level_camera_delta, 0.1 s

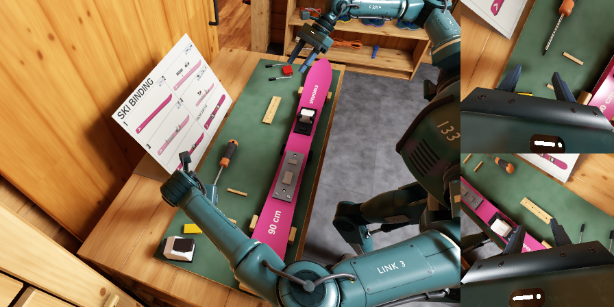R 185 579 849, -56 76 -31, -48 0 87, 52. L -125 676 400, 6 91 42, 99 -1 -12, 63. Base. Camera 745, -5 77 63, 100 7 0

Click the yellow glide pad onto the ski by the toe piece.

R500500500 L484500456493492501500 B500500500
